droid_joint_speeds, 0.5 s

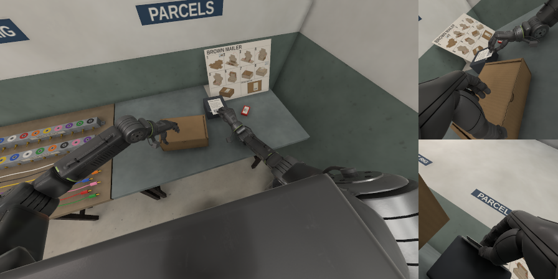R joints 19 24 -29 54 12 43 19, 620 -215 79, 86 35 -38, 35 14 93, 0, tips 13 33 104, 17 43 106, 4 43 106, -10 42 102, -23 40 92. L joints 48 40 -67 108 53 -51 14, 487 50 138, 0 -11 -99, -66 75 -8, 59, tips 12 -4 105, 17 -75 105, 3 -75 105, -11 -76 102, -23 -77 91. Torso joints 858. Base. Head -16 58. Camera 119 -18 663, 50 -14 -85, -27 -96 0

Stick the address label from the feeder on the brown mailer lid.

[-0.15, 0.17, 0.13, 0.64, 0.07, -0.45, -0.01, 1.00, 0.000, 0.000, 0.000, 0.000, 0.000, 0.000, 0.000, 0.000, 0.000, 0.000, 0.000, 0.000, 0.000, 0.000, 0.000, 0.26, -0.22, 0.02, -0.87, 1.07, -0.12, -1.55, 0.64, 0.000, -0.025, 0.000, 0.000, 0.026, 0.000, 0.000, 0.024, 0.000, 0.000, 0.026, 0.000, 0.000, 0.021, 0.002, 0.000, 0.000, 0.000, 0.000, 0.00, 0.00]
